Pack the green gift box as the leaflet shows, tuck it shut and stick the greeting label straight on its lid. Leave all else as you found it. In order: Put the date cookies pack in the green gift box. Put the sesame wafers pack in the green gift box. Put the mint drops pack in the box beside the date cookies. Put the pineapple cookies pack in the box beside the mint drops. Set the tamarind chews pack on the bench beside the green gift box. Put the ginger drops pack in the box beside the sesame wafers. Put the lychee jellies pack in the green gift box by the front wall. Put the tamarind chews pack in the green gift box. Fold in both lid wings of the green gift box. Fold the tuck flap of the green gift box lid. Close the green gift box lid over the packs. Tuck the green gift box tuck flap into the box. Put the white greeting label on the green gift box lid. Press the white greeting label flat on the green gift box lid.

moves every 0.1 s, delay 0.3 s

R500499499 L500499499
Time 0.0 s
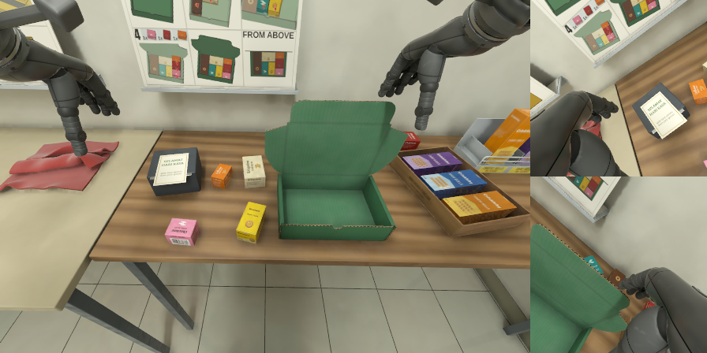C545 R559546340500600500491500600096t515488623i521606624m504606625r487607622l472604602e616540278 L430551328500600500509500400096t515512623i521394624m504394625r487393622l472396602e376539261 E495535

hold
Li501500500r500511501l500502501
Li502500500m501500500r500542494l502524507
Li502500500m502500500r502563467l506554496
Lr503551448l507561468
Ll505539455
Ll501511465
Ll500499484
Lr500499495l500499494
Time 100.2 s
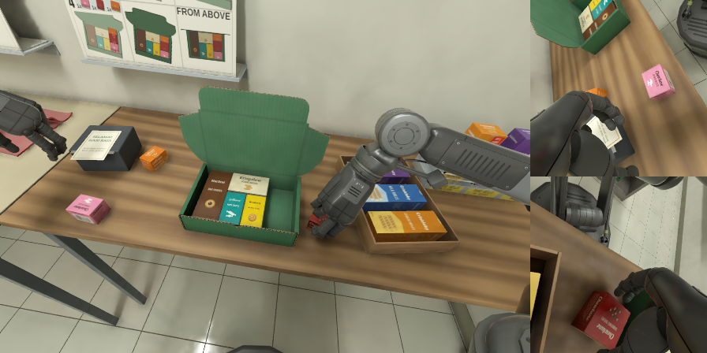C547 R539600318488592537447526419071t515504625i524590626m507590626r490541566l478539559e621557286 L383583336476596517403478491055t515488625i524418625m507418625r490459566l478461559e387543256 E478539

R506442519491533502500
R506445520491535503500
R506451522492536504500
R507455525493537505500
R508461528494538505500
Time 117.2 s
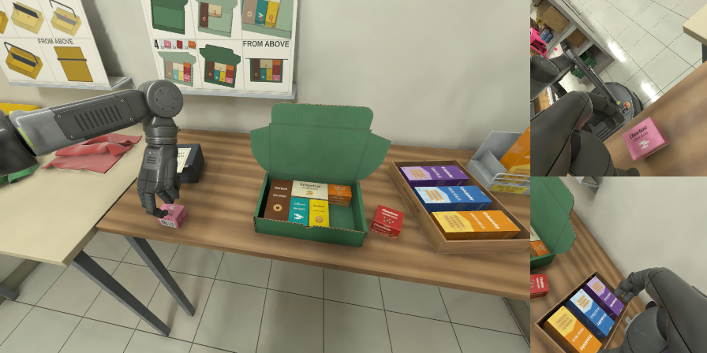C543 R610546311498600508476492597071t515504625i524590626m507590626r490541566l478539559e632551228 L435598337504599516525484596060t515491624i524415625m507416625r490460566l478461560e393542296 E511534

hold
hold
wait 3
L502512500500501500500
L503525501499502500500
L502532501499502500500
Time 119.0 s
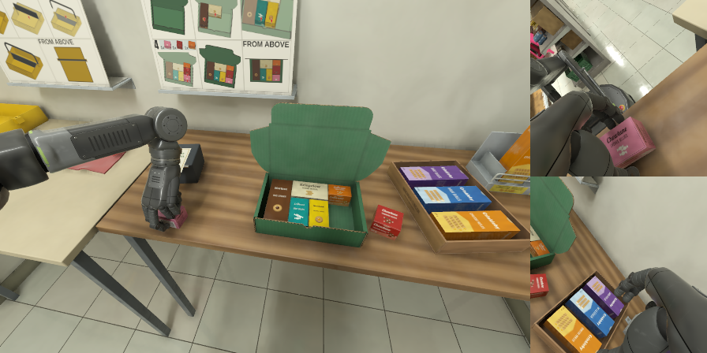C543 R610546311498600508476492597071t515504625i524590626m507590626r490541566l478539559e632551228 L435610337504599515527485595050t515486624i524421625m507421625r490460566l478461560e394547297 E511534

L500498499t501485497i499507499m500507498
L500490499t501487498r500500497l501500497
L500479499t501488498i499508499m500508499r500500497l501500497
L499466499
L499462499t500487498r500500497l500500498
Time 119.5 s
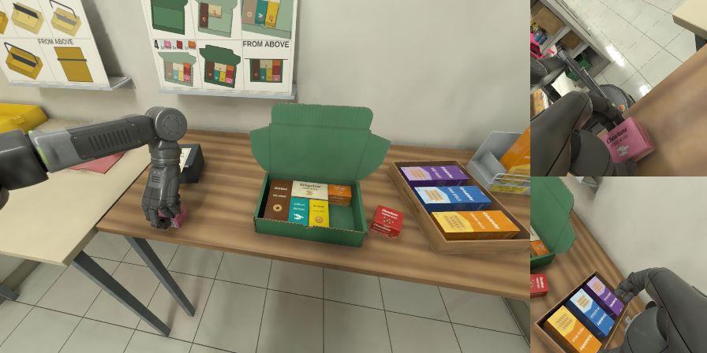C543 R610546311498600508476492597071t515504625i524590626m507590626r490541566l478539559e632551228 L435610337504599515527485595040t515480624i524424625m506425625r490460563l479461557e394546297 E511534

L500472499r500500497l500500498
L500487499
Lr500499498l500499498
hold
hold
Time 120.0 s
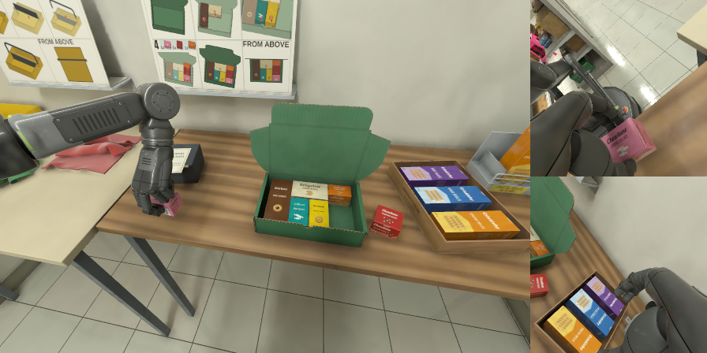C543 R610546311498600508476492597071t515504625i524590626m507590626r490541566l478539559e632551228 L435597337504599515527485595040t515480624i523425625m506426625r490460559l479461553e394542296 E511534

L512496497501491499500r499499499l500499499e504495502
L525494495502481499500
L539491494503472498500
L545490493503467498500r500498499l500499499
L549488494503464498500e512493507
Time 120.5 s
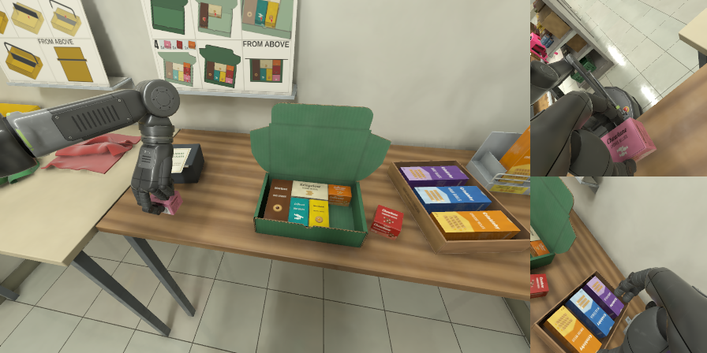C543 R610546311498600508476492597071t515504625i524590626m507590626r490541566l478539559e632551227 L438596337504599516520484597040t515480624i523425625m506426625r490459557l479459552e395541297 E511534

L549488495503462499500e511490505
L549488496504461500500e512489505
L547488496504461500500e513488505
L547489497504461501500
L545490498504461501500
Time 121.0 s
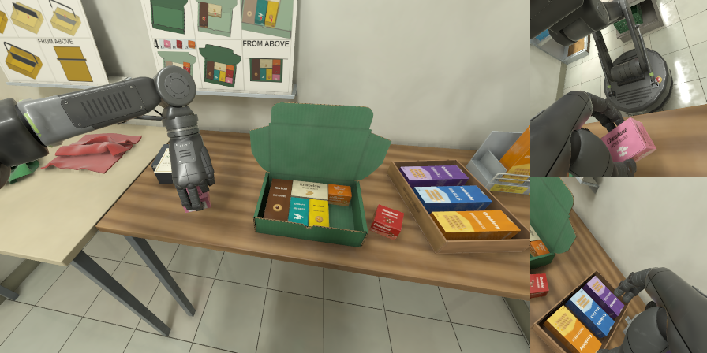C543 R610546311498600508476492597071t515504625i524590626m507590626r490541566l478539559e632550227 L460591334494598520464479591040t515480624i523425625m506426625r490457556l478458551e400537300 E511534

L544492498504461502500
L543494498503460502500e522480504
L542496497502460503500
L541497498502460503500
L540499498502460504500e535477503
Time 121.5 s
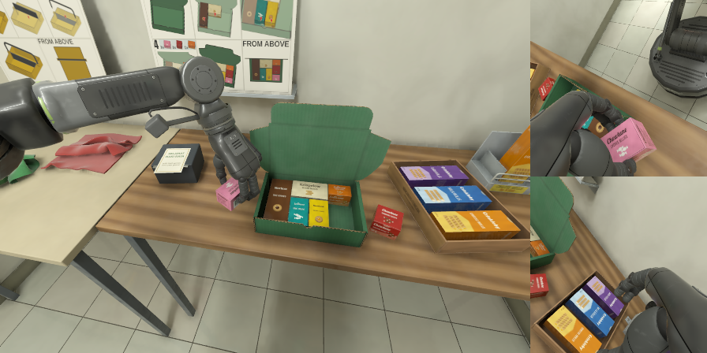C543 R610546311498600508476492597071t515504625i524590626m507590626r490541566l478539559e632550228 L482587334477596517417472548040t515480624i523425625m506426625r490457556l478458551e409530302 E511534

L540500498501460504500e539475501
L539501498501460503500e543475499
L539501498500460503500
L540503498499460503500
L541503499498460503500
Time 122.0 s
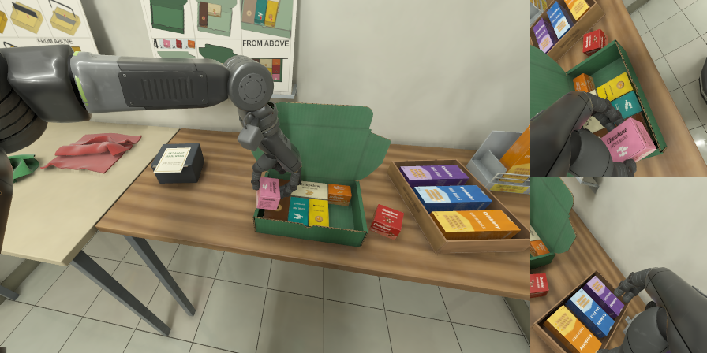C543 R610546311498600508476492597071t515504625i524590626m507590626r490541566l478539559e632550227 L502586332465594498407465486040t515480624i523425625m506426625r490457556l478458551e427518303 E511534

L541504499498460502500e549500500
L541505498497460501500e549504499
L542506498497461500500e550507497
L542506498497462500500e549514498
L537506499497468500500e537524502
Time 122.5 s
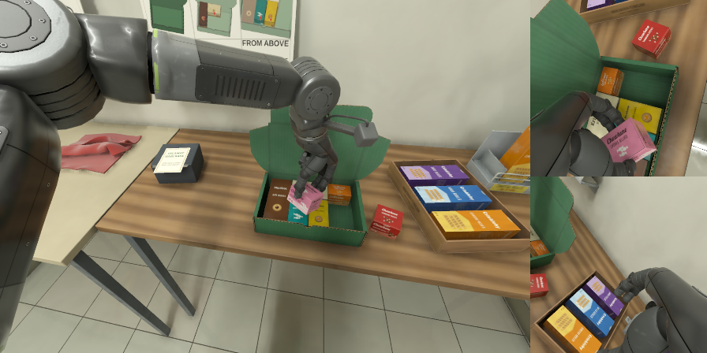C543 R610546311498600508476492597071t515504625i524590626m507590626r490541566l478539559e632550228 L522588331470591472438459433040t515480624i523425625m506426625r490457556l478458551e450515303 E511534

L527505499498476499500e525526505
L514503499499486499500
L505500499
L500498499500499500500
hold
